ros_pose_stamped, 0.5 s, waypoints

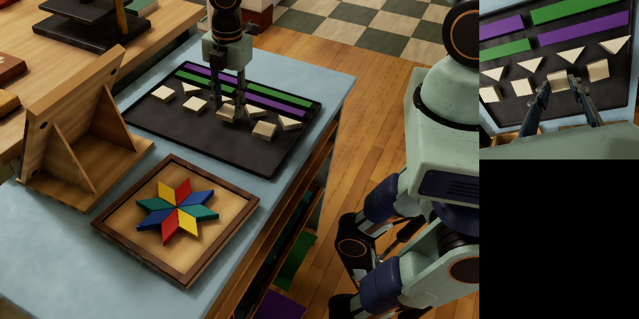R 475 -134 52, 0 -1 -100, -97 24 -1, 44. Base. Camera 253 678 689, 17 -70 -70, -97 -23 0
pose: {position: {x: 0.4749, y: -0.1340, z: 0.0523}, orientation: {x: 0.616, y: -0.788, z: 0.004, w: 0.000}}
gripper: {position: 0.0444}
base: {forward: 0.0000, left: 0.0000, turn_left: 0.000}

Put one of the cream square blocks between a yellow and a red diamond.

pose: {position: {x: 0.4982, y: -0.0447, z: 0.0970}, orientation: {x: 0.597, y: -0.801, z: -0.026, w: 0.019}}
gripper: {position: 0.0402}
